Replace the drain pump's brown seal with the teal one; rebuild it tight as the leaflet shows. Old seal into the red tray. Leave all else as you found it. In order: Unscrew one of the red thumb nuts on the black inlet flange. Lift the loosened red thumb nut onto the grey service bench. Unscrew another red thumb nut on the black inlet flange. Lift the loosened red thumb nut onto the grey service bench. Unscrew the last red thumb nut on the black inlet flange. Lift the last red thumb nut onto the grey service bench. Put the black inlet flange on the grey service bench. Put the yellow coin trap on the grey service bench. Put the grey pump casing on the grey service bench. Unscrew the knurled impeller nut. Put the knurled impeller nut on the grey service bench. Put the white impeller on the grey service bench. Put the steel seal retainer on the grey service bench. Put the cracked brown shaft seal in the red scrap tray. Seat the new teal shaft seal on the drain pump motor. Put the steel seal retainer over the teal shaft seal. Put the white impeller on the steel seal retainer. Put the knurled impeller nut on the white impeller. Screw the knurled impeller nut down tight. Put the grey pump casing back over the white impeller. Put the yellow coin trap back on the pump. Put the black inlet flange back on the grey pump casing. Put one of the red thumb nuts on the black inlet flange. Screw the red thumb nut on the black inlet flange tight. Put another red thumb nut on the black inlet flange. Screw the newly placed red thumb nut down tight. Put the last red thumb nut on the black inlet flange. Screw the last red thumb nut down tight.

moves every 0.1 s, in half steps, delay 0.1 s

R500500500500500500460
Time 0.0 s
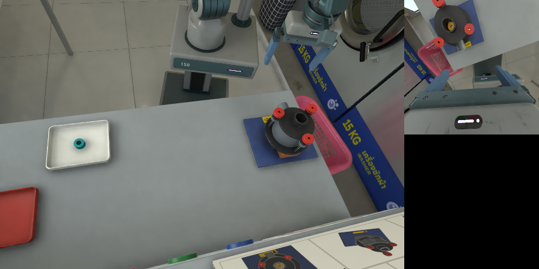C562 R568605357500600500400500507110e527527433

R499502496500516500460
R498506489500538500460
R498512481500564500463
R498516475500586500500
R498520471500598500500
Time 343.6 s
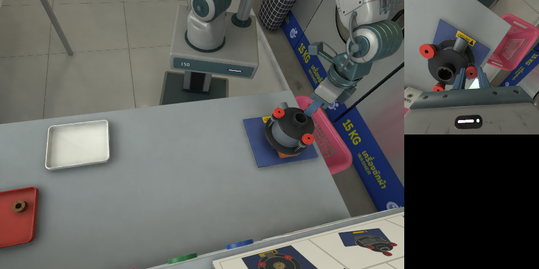C562 R591627338501600499575500566026e555537413

R498504500502544498500e534510514
R498504500502536498500e550516522
R498504500502526500500e550516522
R498502500502514500500e536512514
hold
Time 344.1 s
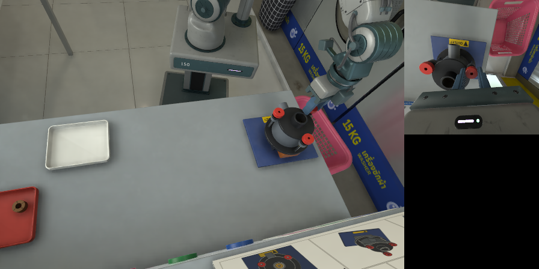C562 R591627338501600500593499537026e565540418

R498502500500502500500
hold
hold
R498502500500498500510
R498502500500498500509
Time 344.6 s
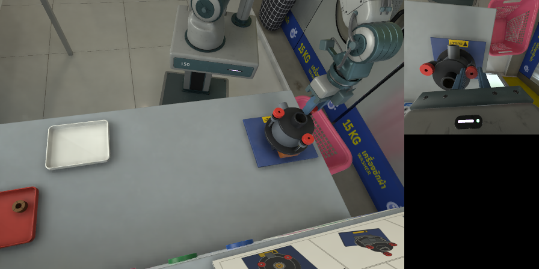C562 R591627338501600500593499536034e566540418

hold
hold
R500500500500480500500
R500500500500436500500
R500500500500400500500
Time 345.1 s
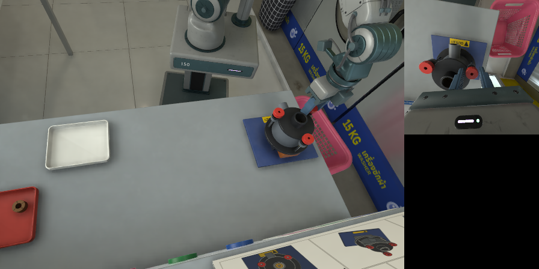C562 R591627338501600500588499547035e566540418

R500498500498388498500
R500498500498386498500
R498498500498386500500
R500500500498386500500
R500500500500386500500
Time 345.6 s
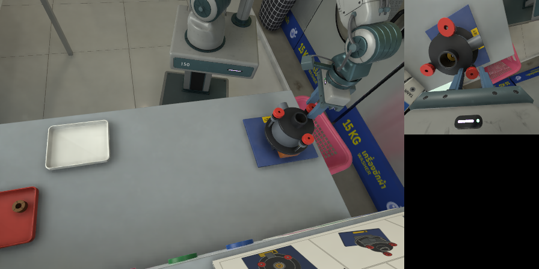C562 R591627338501600500495500600035e558537414

R500500500500386500500
R500500500498386500500
R500500502498386500500
R500498502500386500500e489498493
R500500500500386500500
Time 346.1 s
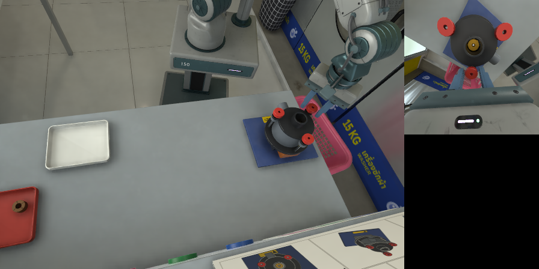C562 R591627338501600500416501555035e553537412

R500500500498386500500
R498500500498386500500
R500498500500386500500
R500500498500386500500
R500500500498386500500
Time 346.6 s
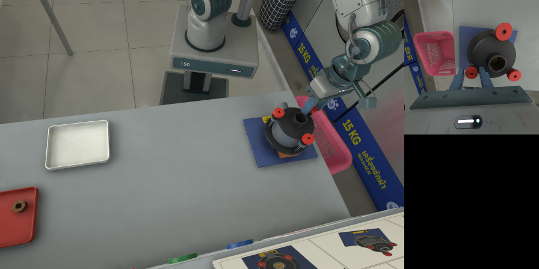C562 R591627338501600500411501455035e550536410

R498500500498386500500
R500498500498386500500
R500500500500386500500
R500500500498386500500
R500500500498386500500
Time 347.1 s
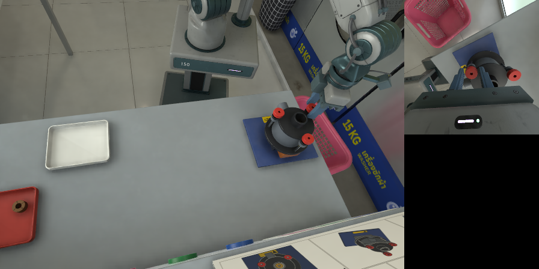C562 R591627338501600501494501400035e545536407

R500500500498386500500e491502496
R500500500498386500500
R500500500498386500500
R498498500498386502500
R500500500500386502500
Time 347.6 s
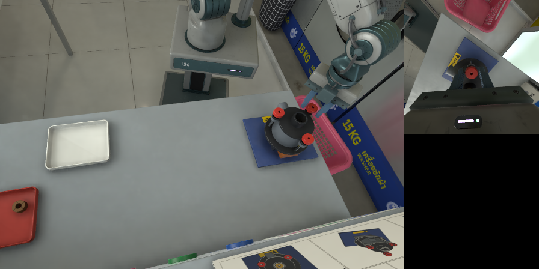C562 R591627338502600500583499445035e542536405

R500500500500386500500
R498500500500386500500
R498500500498398500500
R500500500498422500500
R500500500500440500500
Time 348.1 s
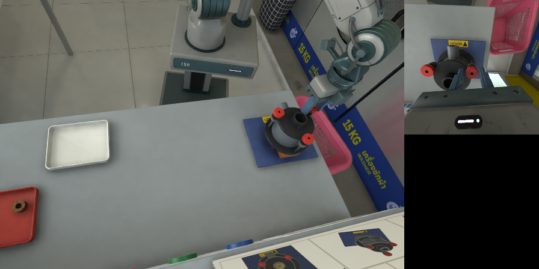C562 R591627338501600500590499544035e537537401

R500500502500458500500e474506478
R500500500500474500500e465508472
hold
R502500500500496500500
hold
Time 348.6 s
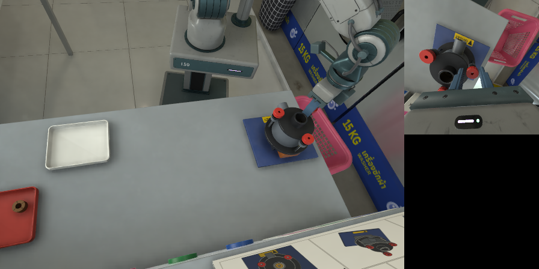C562 R591627338501600500578499562035e532538397

R500500500500500500465
hold
hold
hold
R498500500500502500500
R498500500500534498500
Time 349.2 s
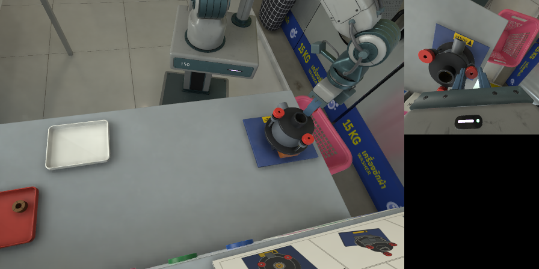C562 R591627338501600500578499563027e533538397

R498500500500578498500
R500500500500606498500
R500500500502614498500
R500500500502614498500
R500500500502614498500
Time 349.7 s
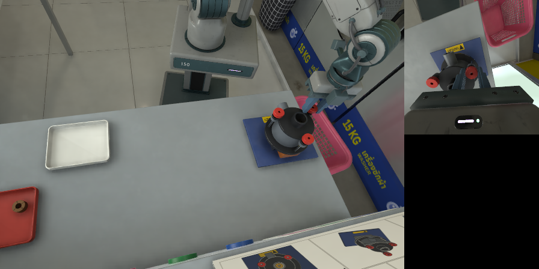C562 R591627338501600500598499479027e536537401

R500500500500614498500
R500500500500614500500
R500498500500614500500
R500498500502614498500
R500498500502614498500
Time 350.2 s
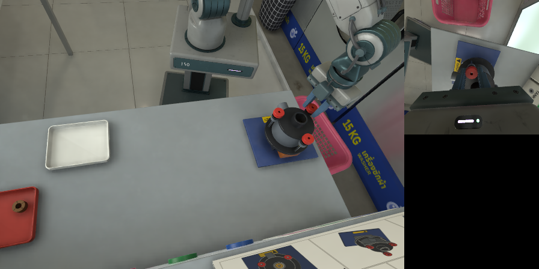C562 R591627338501600500541500409027e540536403

R500498500502614500500
R500498500502614500500
R500498500502614500500
R500498500502614498500
R500498500502614498500
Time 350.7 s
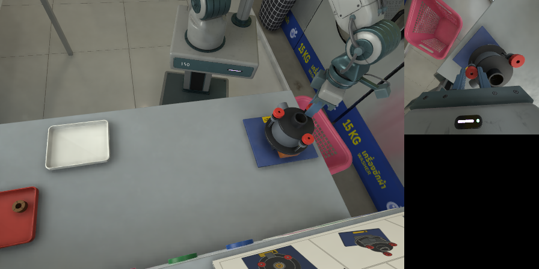C562 R591627338501600499434500425027e544536406

R500498500502616498500
R500498498502616498500
R500498498502614498500
R500498498502614498500
R498498498500614498500
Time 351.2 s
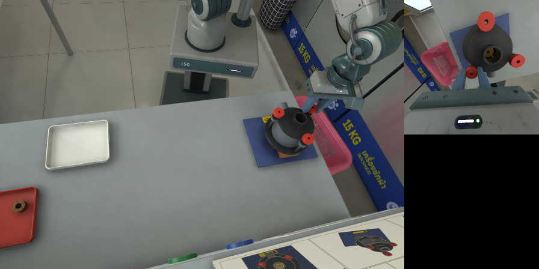C562 R591627339500600500402500520027e548536408

R498498500500614498500
R498498500500614498500
R498498500500614498500
R498498500500614498500
R498498500500614498500e522502513
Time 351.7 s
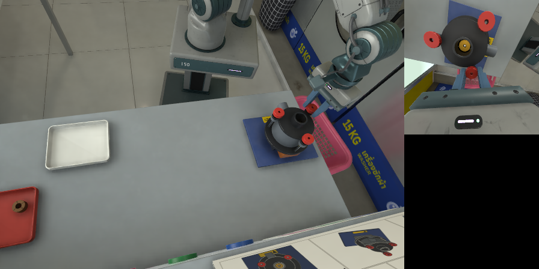C562 R591627338501600500468500595027e551536411

R498498500502614500500
R498498500502614500500
R498498500502614500500
R498498500502614500500
R498498500502594500500
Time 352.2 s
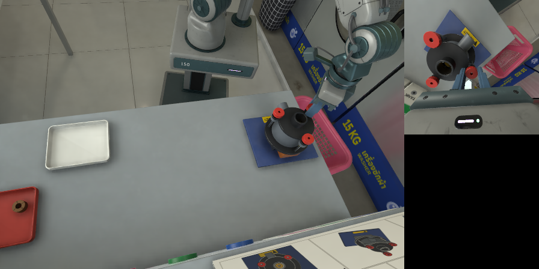C562 R591627338501600499558500582027e556537414

R498498500502564498500
R498500500502546498500e515506506
R498500502502538498500e538512515
R498500502502528500500e545516518
R498500502502516500500e536514514
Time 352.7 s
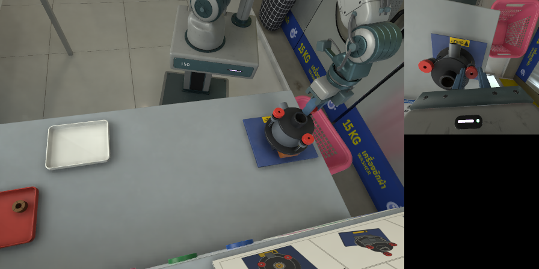C562 R591627338501600499591499541027e561538416

hold
R498500500502502500500
hold
hold
R498500500500500500510
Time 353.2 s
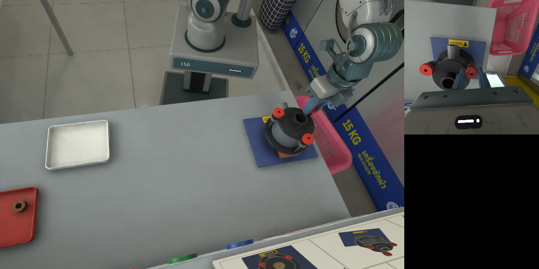C562 R591627338501600500593499536027e566540418

R498500500500500500509
hold
hold
R500500502500484500500
R500500502500444500500
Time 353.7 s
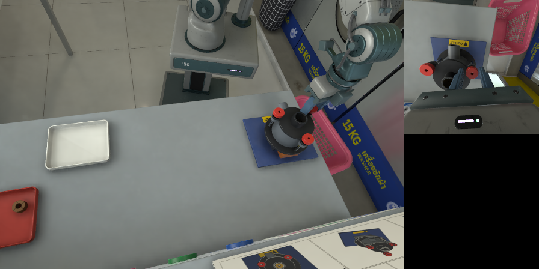C562 R591627338501600500593499537036e566540418

R500498500500406500500
R500498498500388498500
R500500500500386498500
R500500500498386500500
R500498500498386500500
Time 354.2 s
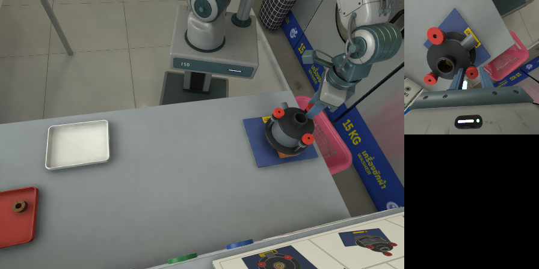C562 R591627338501600500530499595036e560538415

R500498500498386500500
R500500500498386500500
R500500502500386500500e487496493
R498500500500386500500
R500500500500386500500
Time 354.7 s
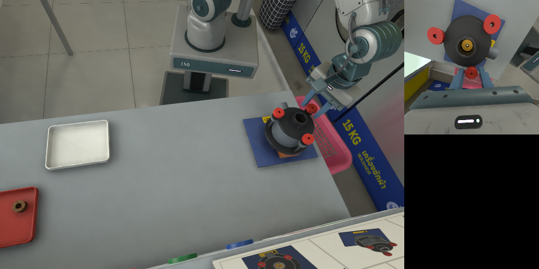C562 R591627338501600500433501574036e555537413

R500500500498386500500
R500498500498386500500
R500498500500386500500
R500500500500386500500
R500500500498386500500
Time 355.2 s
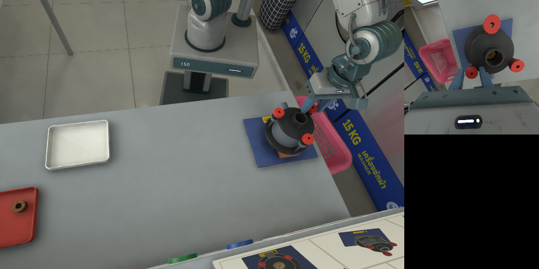C562 R591627338501600500402501479036e550536410

R500500500498386500500
R498498500498386500500
R500500500500386500500
R500500500500386500500e491502494
R500500500498386500500
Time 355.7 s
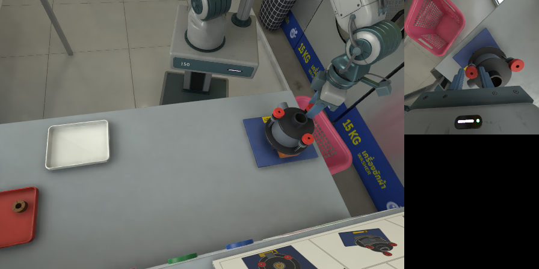C562 R591627338501600501480501402036e546536407

R500500500498386500500
R498500500498386500500
R498500500498386500500
R500500500498386500500
R500498500498386502500
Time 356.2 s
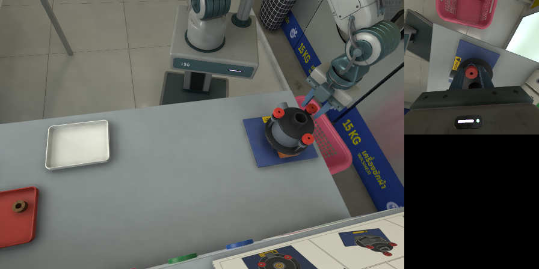C562 R591627338502600500575499433036e542536405

R500500500498388502500
R500500500500388500500
R500500500500386500500
R500500500500392500500
R500500502498416500500e493500496
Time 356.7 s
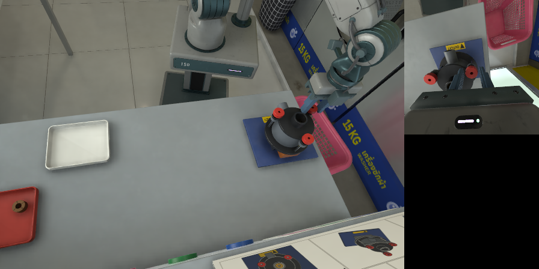C562 R591627338501600500598499520036e539537402

R500500500500438500500
R500500500500454500500e476506480
R498500500500470500500e464508471
R496498499500486500500
Re488504491
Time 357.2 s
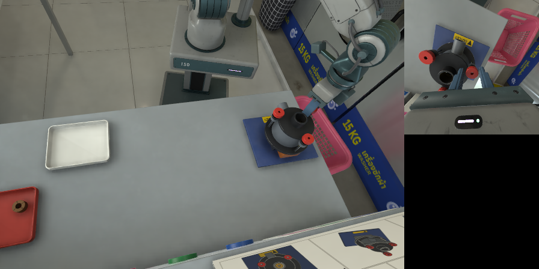C562 R591627338501600500578499562036e533538398

hold
hold
R500500500500500498464
hold
hold
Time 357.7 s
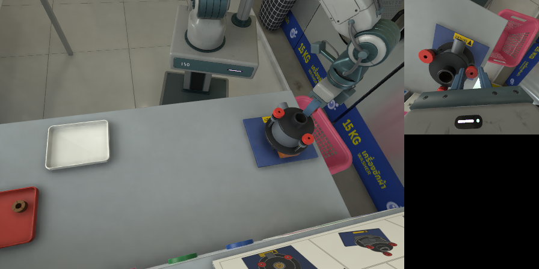C562 R591627338501600501578499563026e532538397

hold
R500500500500526500500
R500500500500570500500
R500500500500602500500
R500500500502612500500
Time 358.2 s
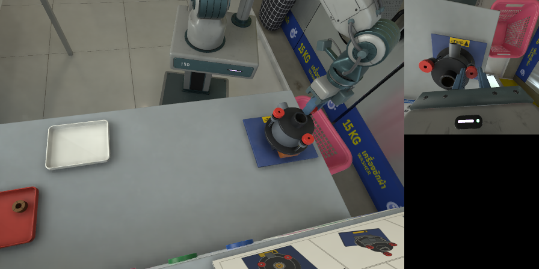C562 R591627338501600500597499524026e534538399

R500500500502614500500
R500500500502614500500
R500500500502614500500
R500500500502614498500
R500500500502614498500
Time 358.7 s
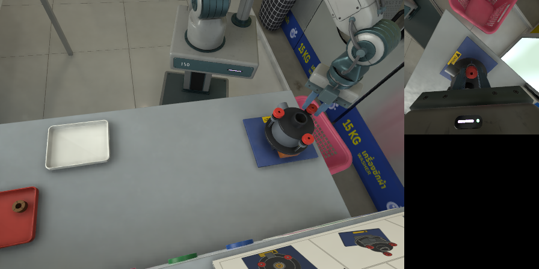C562 R591627338501600500577499436026e537537402

R500500500502614500500
R500500500502614500500
R500500500502614500500
R500500500502614500500
R500500500502614498500
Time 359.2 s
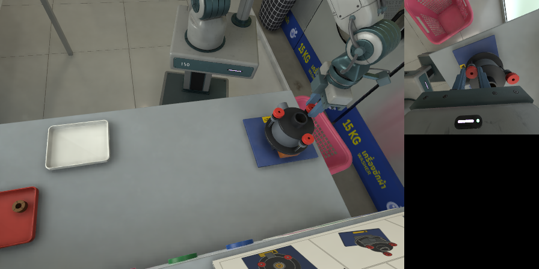C562 R591627338501600500483500401026e541536405

R500500500502614498500
R500500500502614498500
R500500500502614498500
R500500500502614498500
R500500500502614498500
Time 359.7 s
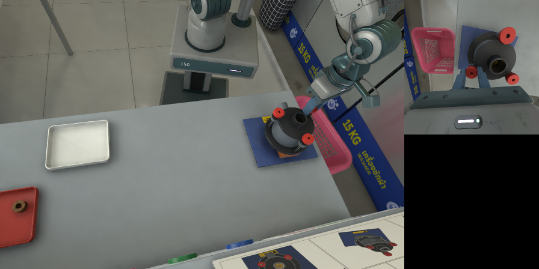C562 R591627338500600499406500465026e545536407

R500500500503614497500
R500500500503614497500e518502510
R498500500502614498500
R498500500500614498500
R498500500500614498500
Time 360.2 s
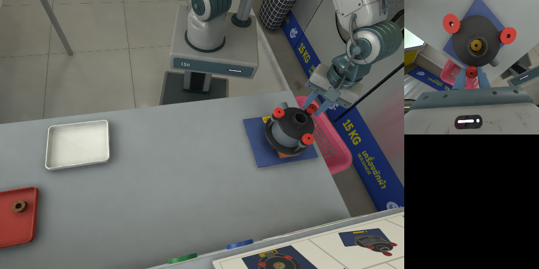C562 R591627338501600500429501571026e550536410

R498500500502616498500
R498500500502616498500
R498500500502614500500
R498500500502614500500
R498500500502614500500
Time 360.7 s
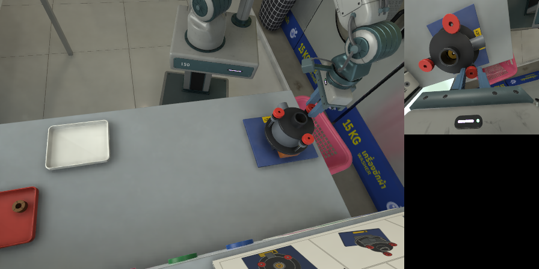C562 R591627338502600500516500599026e553537412

R498500500502614500500
R498500500502600500500
R498500500502572500500
R498500500502550500500e519504506
R498502500502542500500e541512518
